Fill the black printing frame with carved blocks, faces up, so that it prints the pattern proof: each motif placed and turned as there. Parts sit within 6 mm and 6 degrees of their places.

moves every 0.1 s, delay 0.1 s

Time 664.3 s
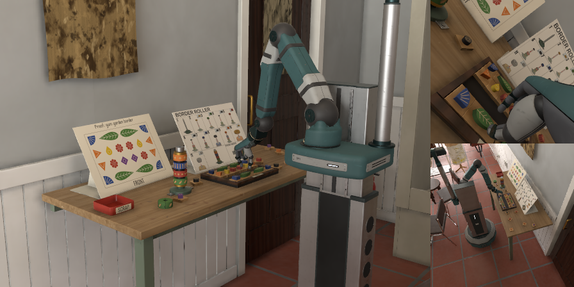C513 R526650797514598517426499568015t515526624i515569626m506543574e556514750

Rt500495501i500505501m500500504
Rt500484502i501517502m499505523
Rt500472501i504528500m498528544
Rt500468498i508529497m499552544
Rt500477497i507520497m500552527
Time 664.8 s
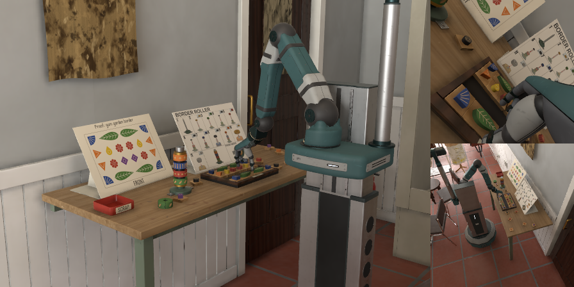C513 R526650797514598517426499568067t515500626i519596627m504568618e556514750

Ri505510498m502537507
Rm502518500
hold
hold
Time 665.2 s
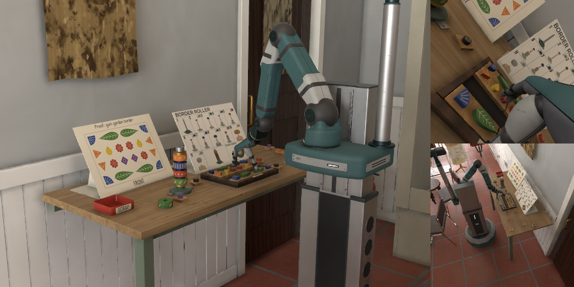C513 R526650797514598517426499568096t515489623i524606624m506605626e556514750

hold
B497500500
B492500500
B486500500
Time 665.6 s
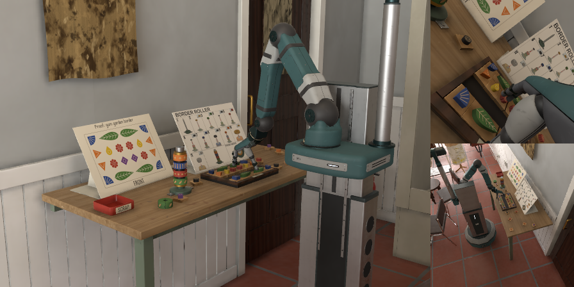C513 R527650797514598517426499568096t515488623i524606624m506606625e556514750

B481500500
B475500500
B470500500
B465500499
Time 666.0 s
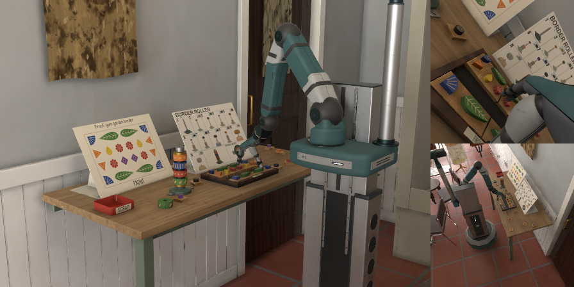C513 R533650804514598517426499568096t515488623i524606624m506606625e562514756

B460500499
B455500499
B450500500
B446500500
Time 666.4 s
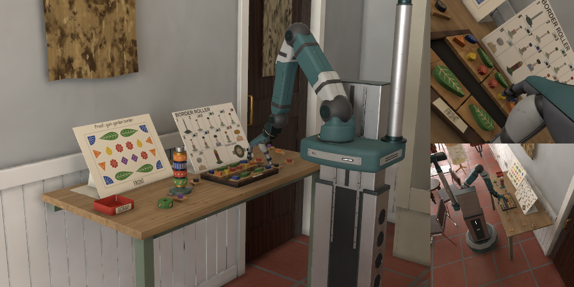C513 R547650820514598517426499568096t515488623i524606624m506606625e577514773

B442500499
B439500499
B437500499
B434500499
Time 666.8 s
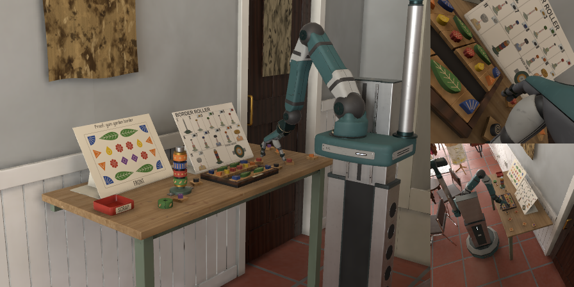C513 R563650838514598517427499568096t515488623i524606624m506606625e590514788

B431500499
B429500499
B429500499
B428500500
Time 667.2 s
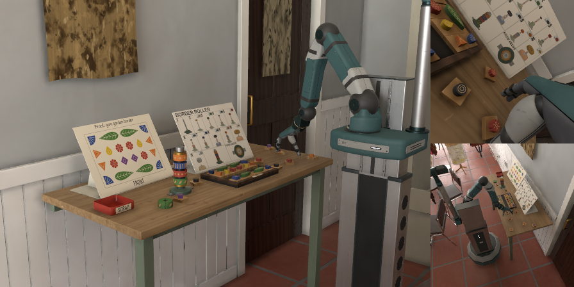C513 R586650863514598517427499568096t515488623i524606624m506606625e616514816

B427500500
B426500499
B427500499
B428500499
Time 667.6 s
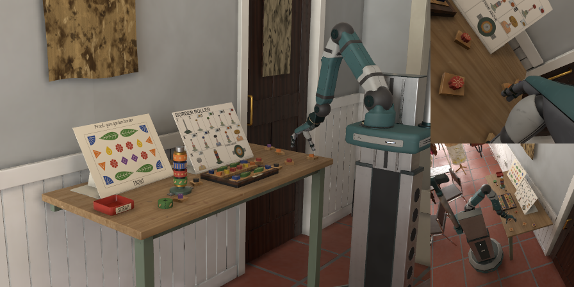C513 R605650885514598517427499568096t515488623i524606624m506606625e632514834

B429500499
B431500499
B434500499
B436500499
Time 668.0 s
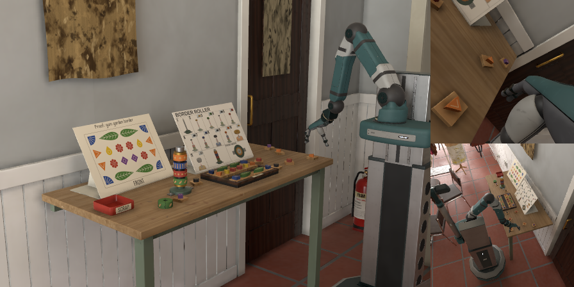C513 R626650908514598517427499568096t515488623i524606624m506606625e653514857

B439500500
B443500500
B446500499
B450500499
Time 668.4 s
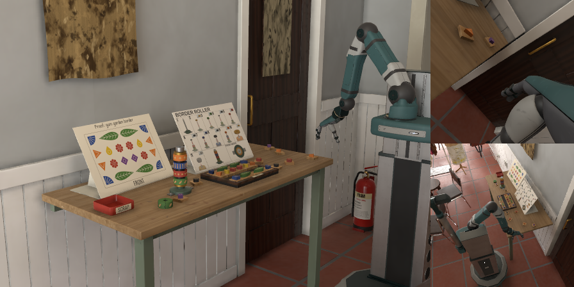C513 R646650929514598517427499568096t515488623i524606624m506606625e675514882

B455500500
B460500500
B464500500
B469500499
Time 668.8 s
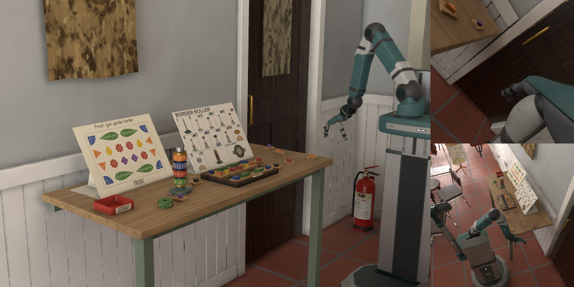C513 R659650943514598517427499569096t515488623i524606624m506606625e688514895

B474500499
B480500500
B486500500
B492500500
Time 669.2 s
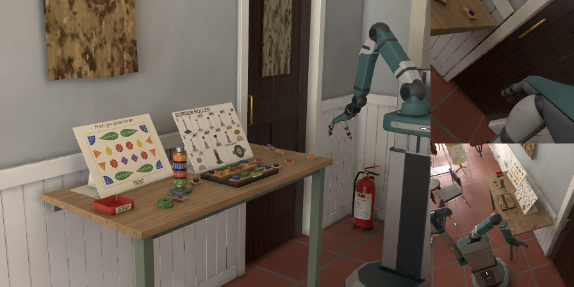C513 R665650950514598517427499569096t515488623i524606624m506606625e694514902

hold
hold
R498500500t500502501i500499501m500499500
R490500500500498500500t500516501i500488501m500488500
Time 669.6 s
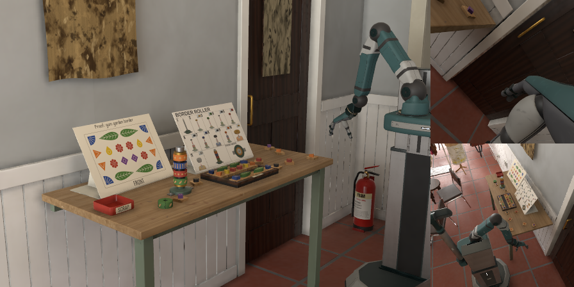C513 R665650950514598517427499569096t515488623i524605625m506606625e694514903

R479500500499496501500i500487501
R464501499499494501500t501512501i500488500m500489500
R451501497498492501500t501505500i500489500m500488500
R442501494498491501500t500502499i500489500m500488500
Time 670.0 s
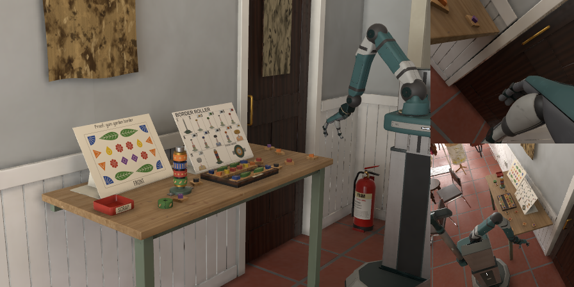C513 R654650950512598516423499563072t515504627i524591625m506593625e690515902

R437501489498490502500t500500498i500488500m500488500
R437501484498490502500t500507499i500489500m500488500
R437501481498490502500t500509500i500488500m500488500
R438501477498491501500t500510500i500495500m500489500
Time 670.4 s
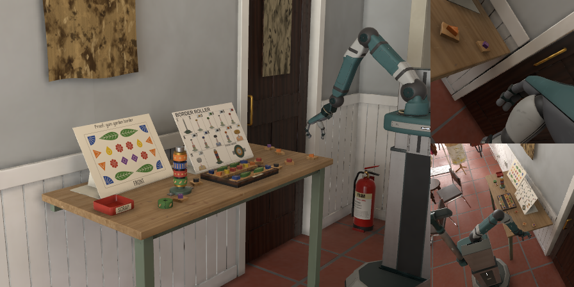C513 R624651945508599515413500550049t515510625i524574626m506575626e677521898

R439501473498491501500t500511500i500494500m500494500
R441501470498491502500t500511500m500497500
R443501467499491501500t500500499i500498500m500498500
R448501466499491501500t500503499i500497499m500497499
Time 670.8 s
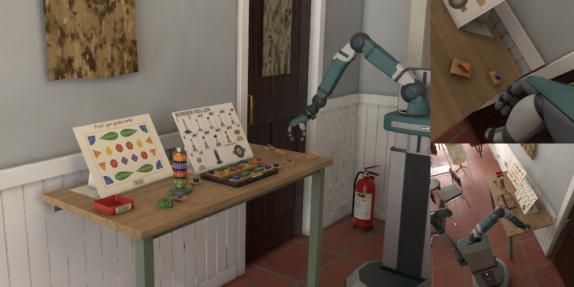C513 R598651934506599513407500537033t515521625i524569626m506569626e666527892

R454501467498493501500t500504500i500499500m500499500
R465501473498495501500t500505500i500498500m500499500
R477501481499496501500t500506499i500498499m500498499
R488500489t500502500i500501500m500501500
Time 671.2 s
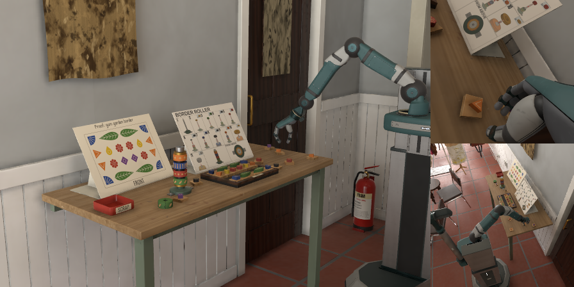C513 R583652923504599512405501530028t515524624i524567625m506567625e660530888

hold
R499499499
hold
hold
hold
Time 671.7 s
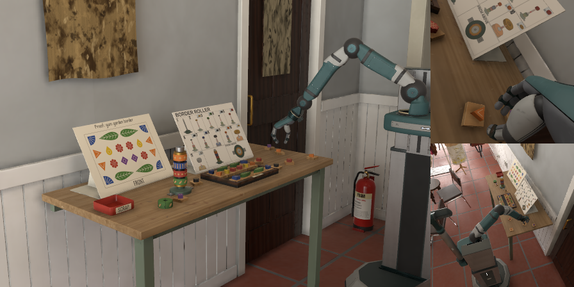C513 R581652922503599511404500529028t515525624i524568625m506568625e659531886

hold
R501500501
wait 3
R497504495500499500500
R494509490500497500500
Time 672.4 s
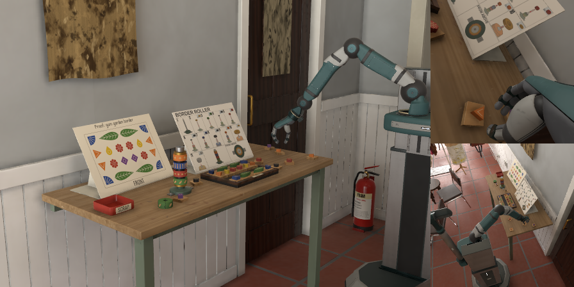C513 R581652922503599512404500529028t515525624i524568625m506568625e658532886

R493513490
R495514493500498500500
R498512496
R499510498
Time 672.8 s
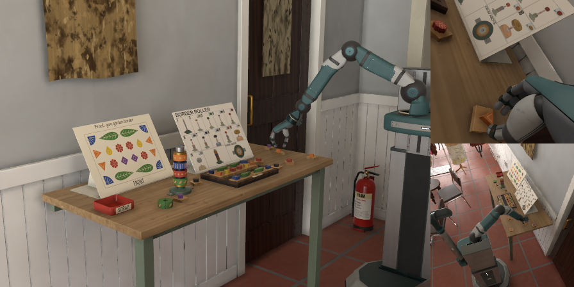C513 R579657918503599512403500526028t515525624i524568625m506568625e656535886

R500509499
R500506500
R500503500
hold
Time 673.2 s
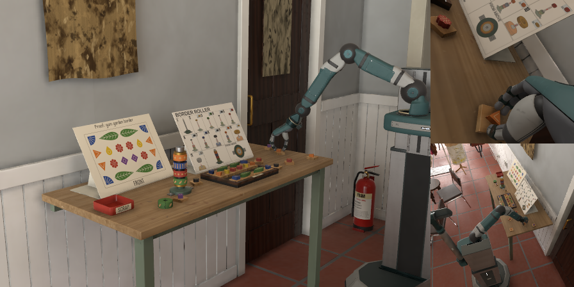C513 R579661918503599512403500526028t515525624i524568625m506568625e654538886

hold
Rt500505500i500495500m500495500
hold
Ri500495500m500495500
Rt500504500i500495500m500495500
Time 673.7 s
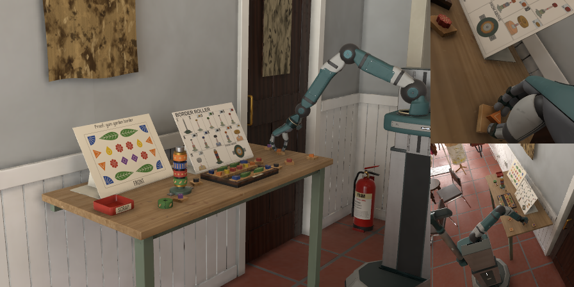C513 R579661918503599512403500526019t516529624i524564625m506564625e654538886

Rt500504500i500495500m500495500
Rt499504500i500494500m500495500
Rt499502500i500494500m500495500
Rt500499500i500500499m500494500
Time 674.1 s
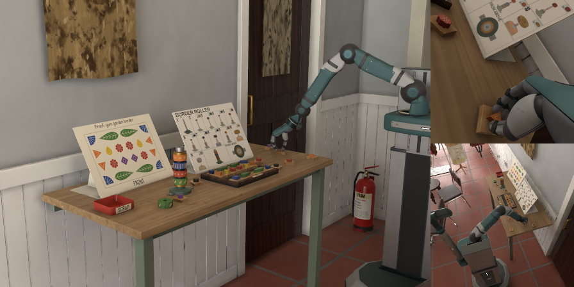C513 R579661918503599512403500526012t515532625i524559626m506559626e654538886

Rm500494499
Rm500493499
Rt500507499i499495500m500499499
Rt500508498
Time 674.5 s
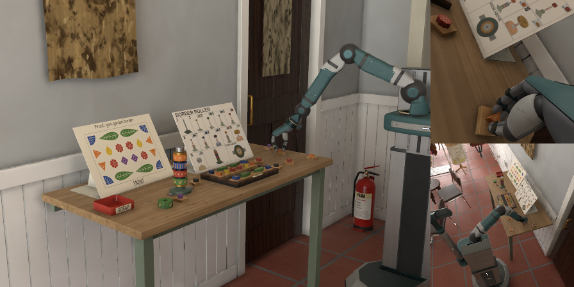C513 R579661918503599512403500526012t515530625i524559625m506554626e654538886

R500499500
R500491500m500499499
R499482498500499500500t500505499
R491475490500497500500
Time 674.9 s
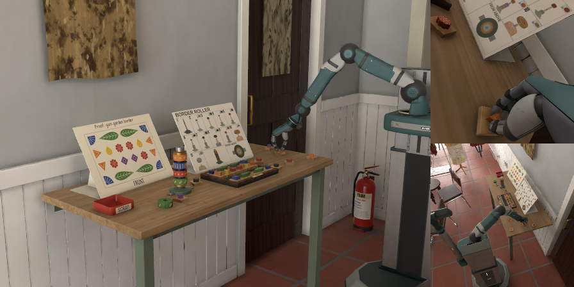C513 R579658918503599512403500526009t515533624i524558626m506556626e656535885

R481474479500495500500
R471482467500493500500
R466492458500491500500
R464497452500490500500
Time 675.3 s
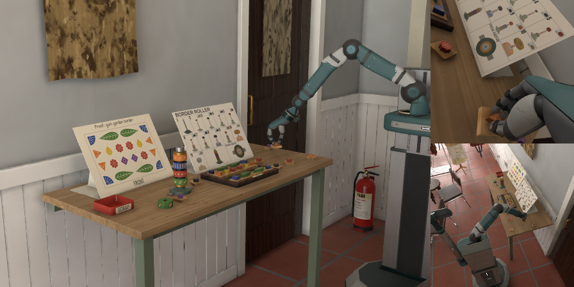C513 R571650909502599512402500519010t515532625i524558626m506556626e655533880

R465499450500490500500
R468500448500491500500
R470500447499491501500
R472500445500491501500
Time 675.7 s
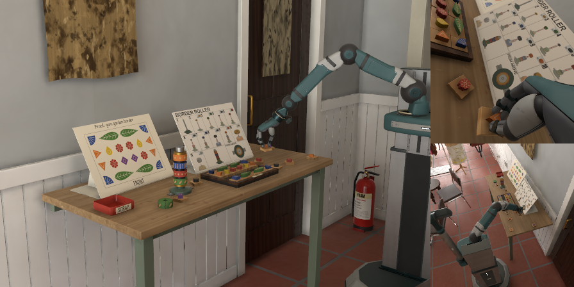C513 R556649889501599513400501504010t515532625i524558626m506556626e649538871

R474500444500491500500
R477500443500491500500
R479500443500491501500
R481499442500491501500
